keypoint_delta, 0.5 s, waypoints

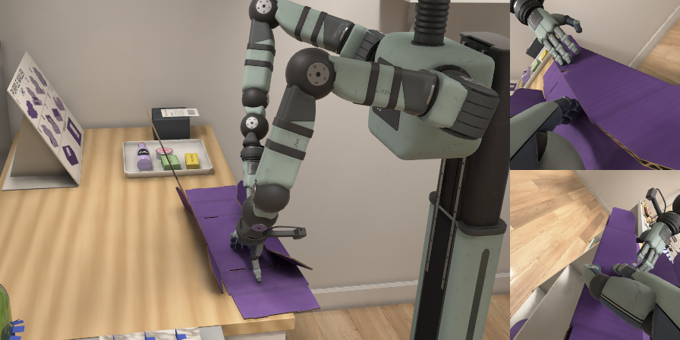R 31 714 1452, -2 100 1, 4 1 -100, 48, tips 50 67 70, 22 120 81, 3 134 79, -9 129 72. L 16 730 1207, -1 100 -1, 24 0 -97, 81, tips 13 31 89, 18 -110 89, 3 -111 91, -11 -111 88. Base. Camera 1530, 1 39 92, 100 -3 0

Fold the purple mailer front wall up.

R492511494508496505503504535t500501501i500500500m493492510r491488514 L500509503505495490508505490t500500500i500500500m506513506r500500500 B500500500
